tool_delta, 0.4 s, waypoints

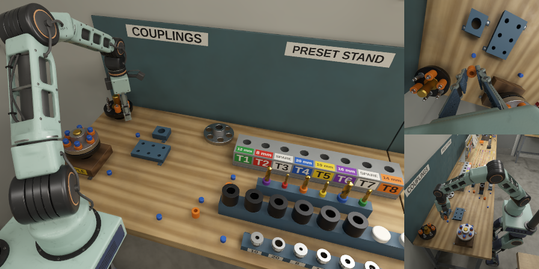R -309 679 914, 0 100 -1, 34 -1 -94, 25. Base. Camera 797, 0 66 75, 100 1 0

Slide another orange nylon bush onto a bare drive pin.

R441380483501500500491 B500500500
